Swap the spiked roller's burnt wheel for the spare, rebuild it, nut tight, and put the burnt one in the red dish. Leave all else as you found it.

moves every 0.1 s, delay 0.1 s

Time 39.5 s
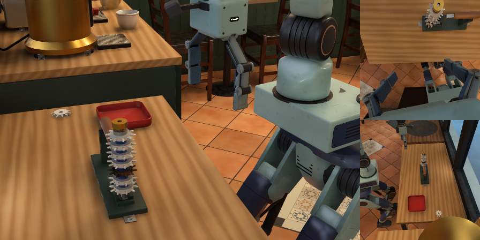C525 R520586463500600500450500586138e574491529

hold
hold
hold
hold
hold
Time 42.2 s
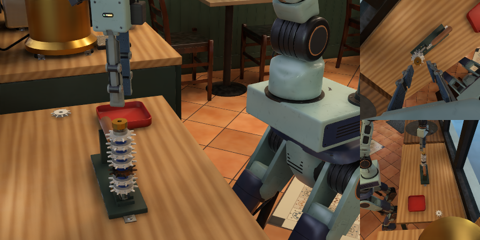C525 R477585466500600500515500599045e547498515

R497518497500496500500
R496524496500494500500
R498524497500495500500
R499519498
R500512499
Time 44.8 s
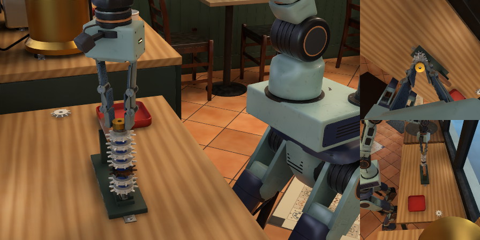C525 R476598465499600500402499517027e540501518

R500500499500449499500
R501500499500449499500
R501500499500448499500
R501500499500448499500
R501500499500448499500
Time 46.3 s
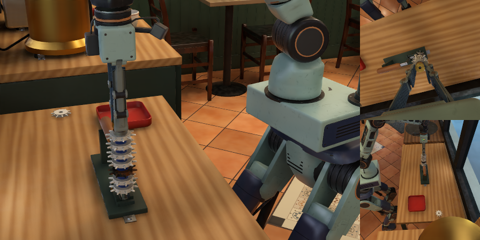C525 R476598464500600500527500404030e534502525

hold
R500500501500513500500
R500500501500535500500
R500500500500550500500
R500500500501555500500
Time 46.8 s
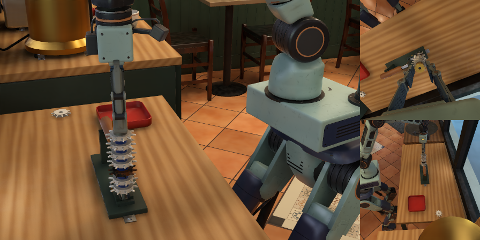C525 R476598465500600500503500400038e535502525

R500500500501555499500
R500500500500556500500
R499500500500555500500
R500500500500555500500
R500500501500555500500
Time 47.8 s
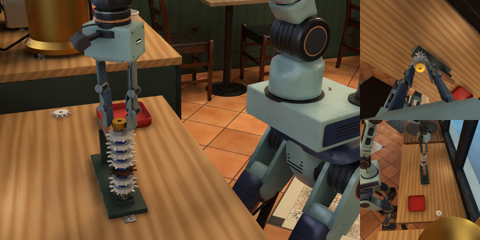C525 R476598464500600500411500547038e541501516

R500500500500555500500
R500500500500556500500
R499500501500555500500
R500500500500555500500
R500500500500555500500
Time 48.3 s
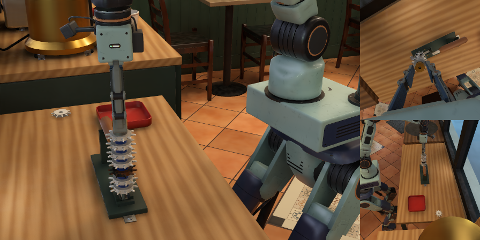C525 R476597465500600500497500600038e544501513

R500500500501555500500
R500500500501556500500
R500500500500556501500
R500500500500555501500
R500500500500556500500
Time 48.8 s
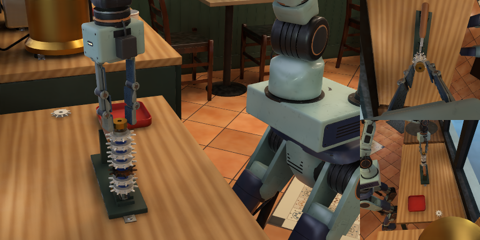C525 R476597465500600500585500553038e546501509

R500501500500555500500
R500500500500555501500
R500500500500545501462
R500500500500526500500
R500500500500510500500
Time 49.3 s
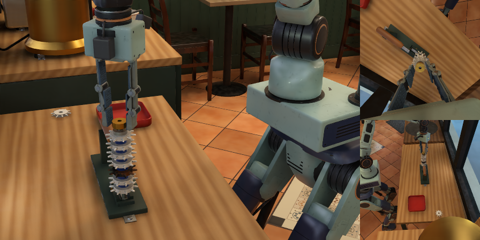C525 R476597465500600500591500459038e549501505

hold
R500500501500488500500
R500500501500465500500
R500500500500449500500
R500500500500444500500
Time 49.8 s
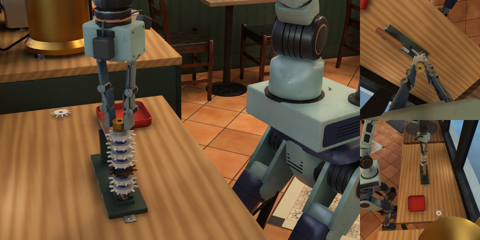C525 R476597464500600500596500472027e549501506

R500500500500445500500
R500500500500445499500
R500500500500444499500
R500500500500444500500
R500500500500445500500
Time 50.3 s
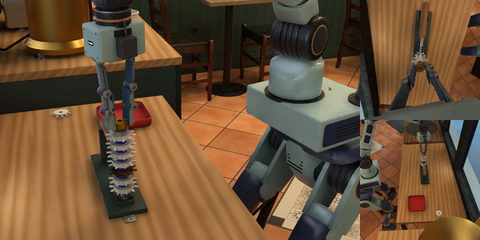C525 R476597465500600500572500569027e546501510

R500500500500444500500
R500500500501444500500
R500500500501445500500
R500500501500445500500
R500500501500445500500
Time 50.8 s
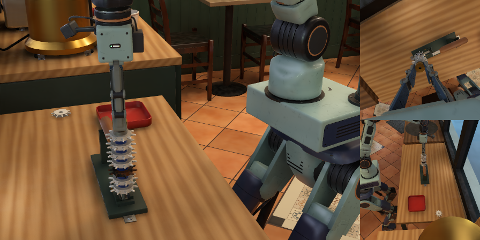C525 R476597464500600500476500597027e543500514

R500500500501445500500
R500500500501444500500
R500500501500444500500
R500500501500445500500
R500500501500445500500
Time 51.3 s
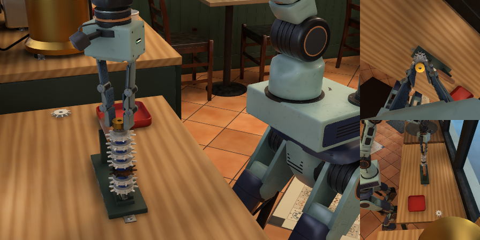C525 R476597464500600500404500528027e540501517

R500499501500444500500
R500499500500444500500
R500499500500444500500
R500499500500445500500
R500499500500445500500
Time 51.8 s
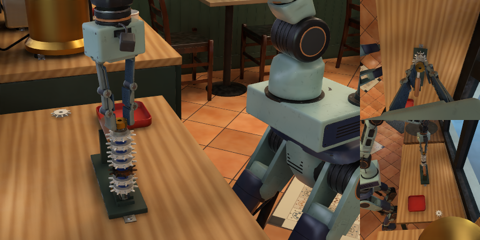C525 R476597465500600500428500431027e537501521

R500499500500445500500
R500499500500444500500
R500499500500457500500
R500499500500479500500
hold
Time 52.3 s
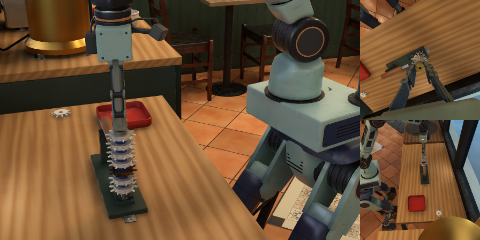C525 R476597465500600500517500401027e534502525

hold
R500499500500500500511
hold
R500500500
hold
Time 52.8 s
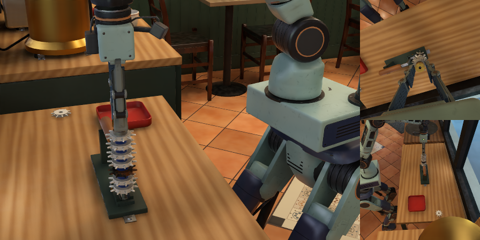C525 R476597465500600500521500402039e534502525

R500500500500504500500
R500500500500522500500
R500500500500541500500
R500500500500550500500
R500500500500552500500
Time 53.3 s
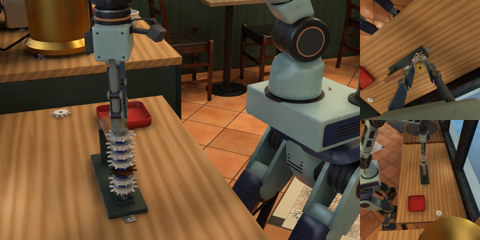C525 R476597465500600500489500401038e535502524

R500500500500552500500
R500501500500552500500
R500501500500552500500
R500500500501552500500
R501499500501552500500
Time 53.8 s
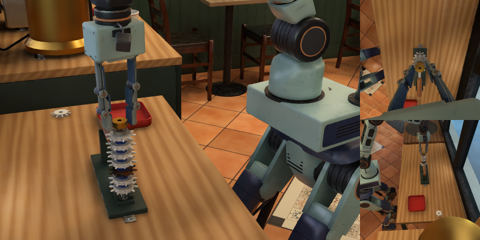C525 R476597465500600500412500453038e538501520

R500500500500553500500
R500500501500552500500
R500500501500552500500
R500500500500552500500
R500500500500552500500
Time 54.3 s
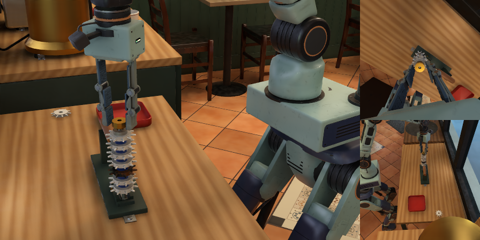C525 R476597465500600500412500548038e541501516

R500500500500552500500
R500500500500551500500
R500500500501552500500
R500500500501552500500
R500500500500552501500
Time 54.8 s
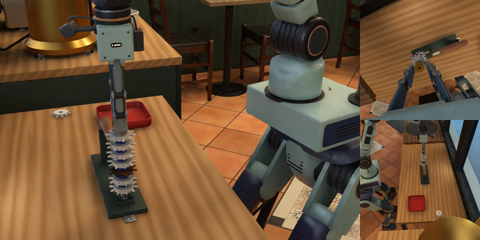C525 R476597465500600500490500600038e543501513

R500500500500552501500
R500500500500553500500
R500500500500552500500
R500500500500551500500
R500500500500552500500
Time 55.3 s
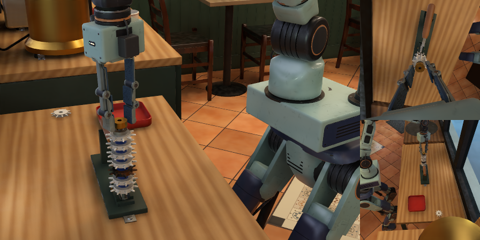C525 R476597465500600500578500563038e546501510

R500500500500552501500
R500500500500552501500
R500500500500551500500
R500500500500549500462
R500500500501533500500
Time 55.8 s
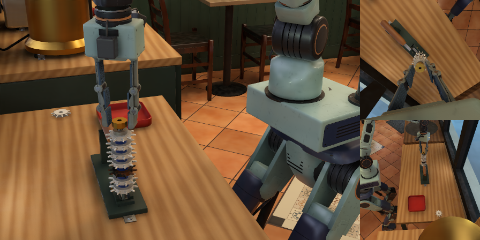C525 R476597465500600500595500470038e549501506

R500500500500516500500
R499500500500506500500
R499500500500498500500
R499500500500478500500
R499500500500458500500
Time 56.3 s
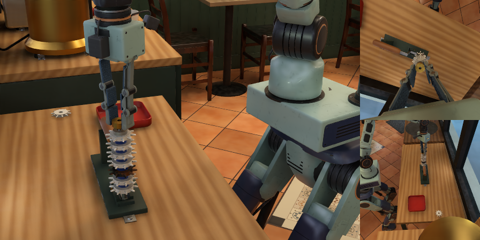C525 R476597465500600500582500443027e549502504

R499500500500449500500
R500500500500448500500
R500500500500449500500
R500500500500448499500
R500500500500448499500
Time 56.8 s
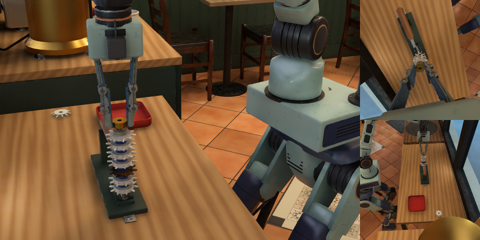C525 R476597465500600500596500528027e547501508

R500500500500448499500
R501500500500448499500
R501500500500448499500
R501500500500448499500
R501500500500448499500
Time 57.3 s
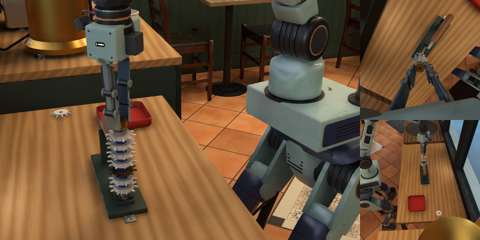C525 R476597465500600500530500595027e545500512

R501500500500447499500
R501500501501447499500
R501500501501448499500
R501500501500448499500
R501500501500448500500
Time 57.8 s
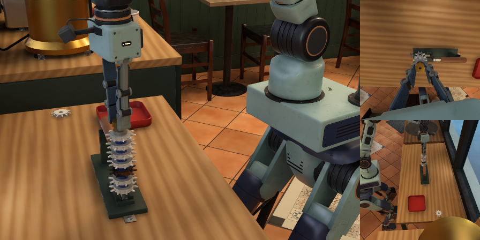C525 R476597464500600500438500578027e542500515

R501500501501448500500
R501500501501447499500
R500500501500448500500
R500500501500448500500
R500500501500448500500
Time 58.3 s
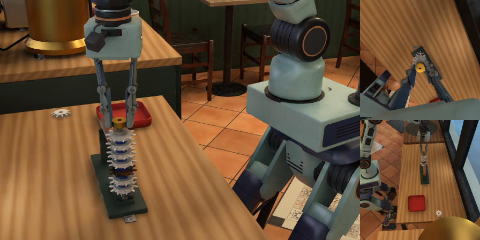C525 R476597464500600500400500491027e540501519

R500500501500448500500
R500500501500448500500
R499500501500448500500
R499500501500449500500
R499500501500449500500
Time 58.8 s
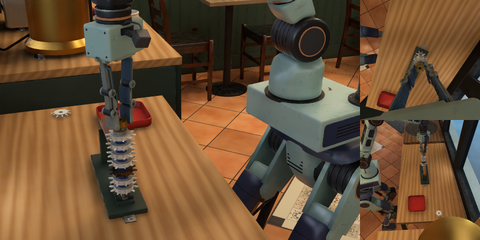C525 R476597464500600500452500412027e537501522

R499500500500451500500
R499500500500469500500
R499500500500489500500
hold
hold
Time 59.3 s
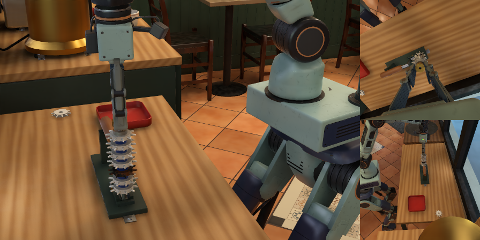C525 R476597465500600500516500401027e534502525

R499500500500500500511
hold
hold
hold
R501500499500513500500
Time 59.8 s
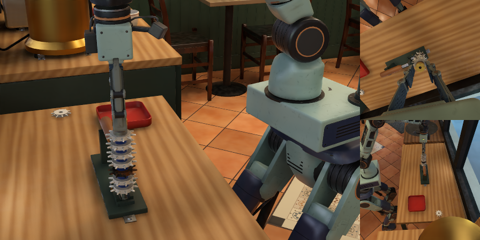C525 R476597465500600500516500401038e534502525

R500500500500535500500
R500500500500550500500
R500500500500555500500
R500500500501556500500
R500500500501555500500
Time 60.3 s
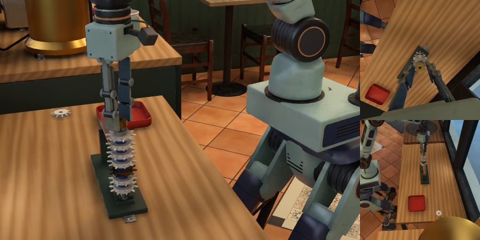C525 R476597465500600500452500412038e537501522

R500500500500555500500
R500500500500555500500
R500500500500556500500
R500500500500555500500
R500500500500555500500
